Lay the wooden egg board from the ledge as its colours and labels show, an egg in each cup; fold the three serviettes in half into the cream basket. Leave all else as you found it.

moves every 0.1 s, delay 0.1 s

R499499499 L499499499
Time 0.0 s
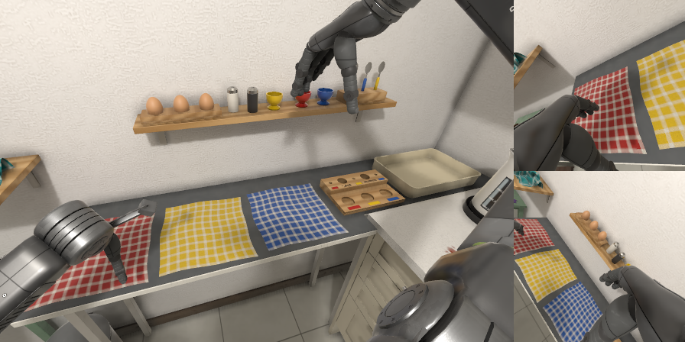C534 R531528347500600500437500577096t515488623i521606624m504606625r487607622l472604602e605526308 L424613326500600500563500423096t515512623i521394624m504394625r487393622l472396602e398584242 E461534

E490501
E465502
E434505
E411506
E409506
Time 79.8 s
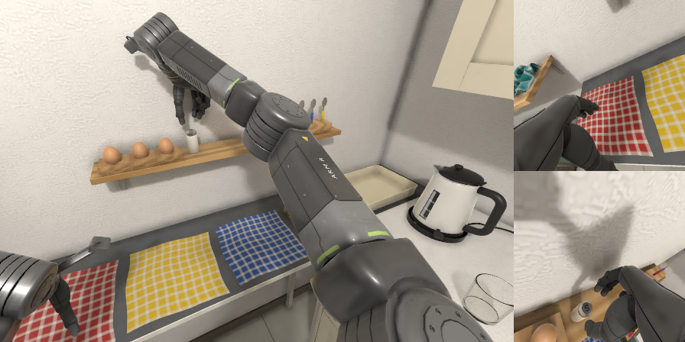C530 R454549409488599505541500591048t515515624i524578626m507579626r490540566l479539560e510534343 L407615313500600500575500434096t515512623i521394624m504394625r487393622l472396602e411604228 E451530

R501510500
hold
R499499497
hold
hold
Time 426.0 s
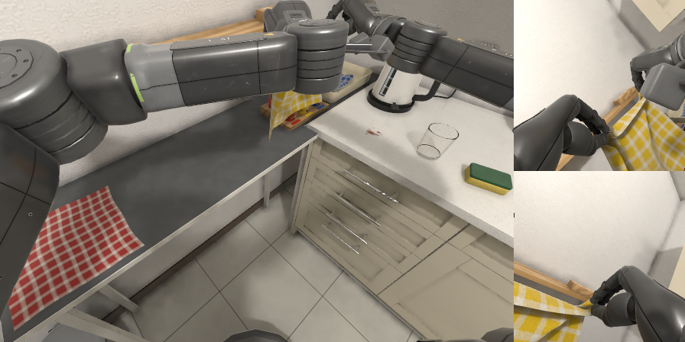C547 R545540405461557572483418555000t514541625i523551626m507550626r490543556l478542551e618540299 L518540373493570571508571430000t515460625i524449626m506449625r490457556l478459551e448529303 E489546

B553470489
B557468489
B559466488
B561466487
B562465487
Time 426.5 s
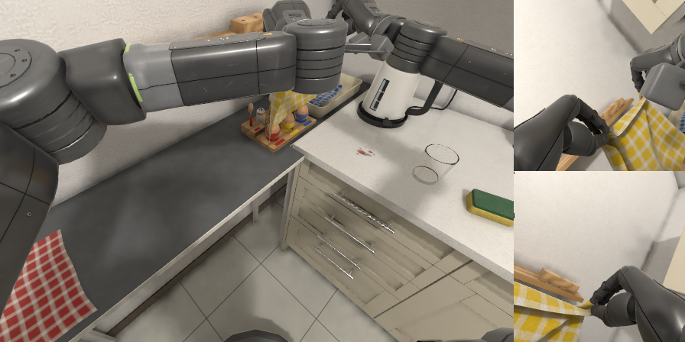C547 R545540405461557572483418555000t514541625i523551626m507550626r490543556l478542551e618540299 L518540373493570571508571430000t515460625i524449626m506449625r490457556l478459551e448529303 E489546

B561465488
B561465488
B559466488
B556468488
B551471489
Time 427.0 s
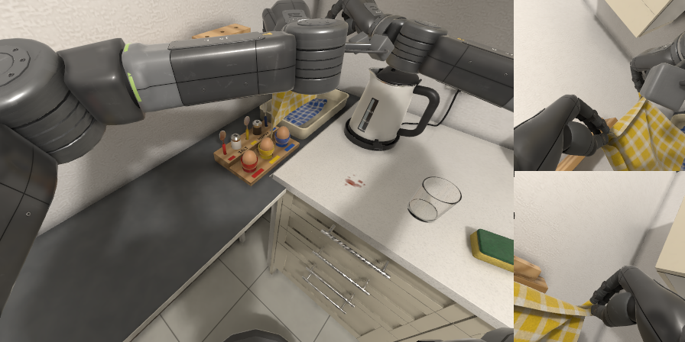C547 R545540404461557572483418555000t514541625i523551626m507550625r490543556l478542551e618540298 L518540373493570571508571430000t515460625i524449626m506449625r490457556l478459551e447529302 E489546

B547474490
B542477492
B535480493
B529483494
B522488495
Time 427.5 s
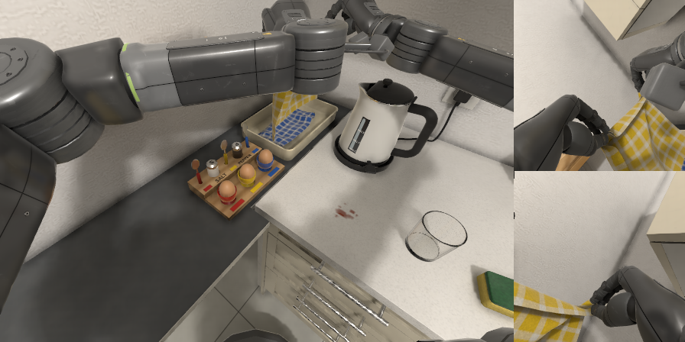C547 R544540404461557572483419555000t514541625i523551626m507550625r490543556l478542551e617540296 L518540372493570571508571430000t515460625i524449626m506449625r490457556l478459551e446529299 E489546

B515492497
B507496499
hold
hold
hold
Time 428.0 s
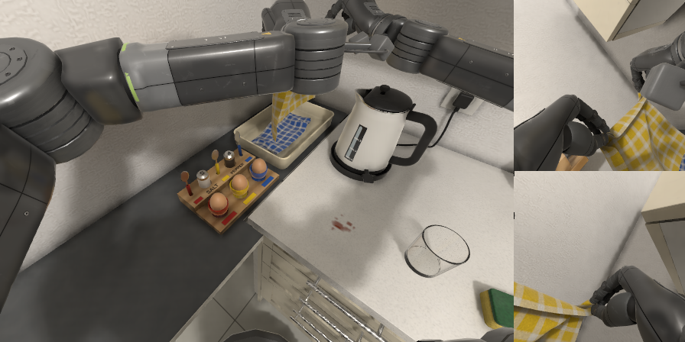C547 R544540404461557572483418555000t514541625i523551626m507550625r490543556l478542551e617540295 L517540372493570571508571430000t515460625i524449626m506449625r490457556l478459551e445529298 E489546

hold
hold
hold
hold
hold
